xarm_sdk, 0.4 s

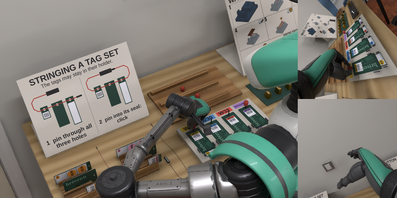R 457 -237 1324, 80 49 -34, 59 -75 31, 96, tips 15 -12 123, 21 106 124, 4 106 125, -13 107 122, -28 104 102. L 395 -17 902, 28 -1 -96, 5 100 0, 3, tips 14 -33 124, 16 -57 126, 7 -45 63, -10 -43 56, -22 -42 51. Camera -266 766 1995, 54 -49 -69, -71 -70 -7
right.set_servo_cartesian([456.5, -236.6, 1323.9, 137.6, -62.4, 77.2])
right.set_gripper_position(850)
right.move_thumb(14.9, -12.0, 123.1)
right.move_index(21.1, 105.6, 124.2)
right.move_middle(3.9, 106.3, 125.3)
right.move_ring(-12.5, 106.7, 121.6)
right.move_little(-28.1, 104.4, 102.2)
left.set_servo_cartesian([395.2, -17.1, 901.9, -180.0, 16.5, 177.3])
left.set_gripper_position(25)
left.move_thumb(13.9, -33.4, 124.1)
left.move_index(15.9, -57.3, 125.6)
left.move_middle(6.9, -45.1, 62.5)
left.move_ring(-10.3, -42.8, 55.9)
left.move_little(-22.0, -42.1, 50.6)

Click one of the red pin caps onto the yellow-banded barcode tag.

right.set_servo_cartesian([457.3, -236.6, 1324.1, 137.5, -62.4, 77.2])
left.set_servo_cartesian([396.3, -17.4, 902.5, -180.1, 16.3, 177.3])
left.set_gripper_position(4)
left.move_thumb(18.9, -50.4, 118.1)
left.move_index(18.8, -42.2, 120.4)
left.move_ring(-10.7, -42.3, 55.8)
left.move_little(-21.3, -41.3, 51.2)
